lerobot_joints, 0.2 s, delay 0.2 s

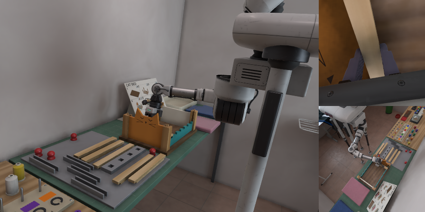R joints 82 83 -92 98 -86 86 16, 682 -240 845, 0 19 -98, 0 -98 -19, 29. Torso joints 638. Base. Camera 100 805 1318, 44 -85 -27, -87 -48 10
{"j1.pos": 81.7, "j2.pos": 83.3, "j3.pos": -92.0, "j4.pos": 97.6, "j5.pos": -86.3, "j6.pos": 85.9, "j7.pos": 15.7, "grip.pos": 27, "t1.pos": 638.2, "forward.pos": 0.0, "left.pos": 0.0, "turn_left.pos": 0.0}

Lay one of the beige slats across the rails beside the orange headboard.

{"j1.pos": 81.7, "j2.pos": 82.8, "j3.pos": -92.5, "j4.pos": 97.5, "j5.pos": -86.8, "j6.pos": 85.5, "j7.pos": 15.5, "grip.pos": 0, "t1.pos": 638.2, "forward.pos": 0.1, "left.pos": 0.0, "turn_left.pos": 0.0}
